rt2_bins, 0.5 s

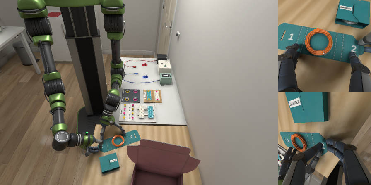R 643 23 784, -6 42 -91, 12 -90 -42, 9, tips 0 -13 146, 12 12 147, -12 14 147. L 581 117 777, 55 18 -82, 26 -96 -4, 126, tips 0 75 146, 12 -74 146, -12 -74 146. Base. Camera 1163 118 1692, -71 19 -68, 23 97 3

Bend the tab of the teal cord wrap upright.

0 128 129 133 146 130 129 238 128 128 128 128 128 128 128 128 128 128 128 128 128 128 128 0 128 128 128 128 128 128 128 128 128 128 128 128
